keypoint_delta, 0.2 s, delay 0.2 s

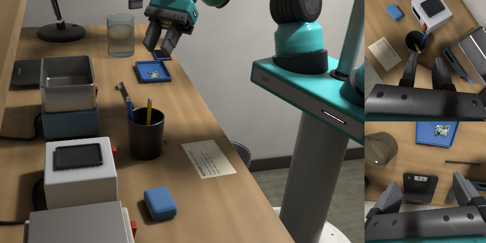R -135 295 1151, 0 100 0, 54 0 -84, 94. L -34 305 831, -33 69 -64, -89 0 46, 30. Camera 1358, 3 50 86, 100 -5 0

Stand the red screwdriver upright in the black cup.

R500500500 L462507507534515494543521519
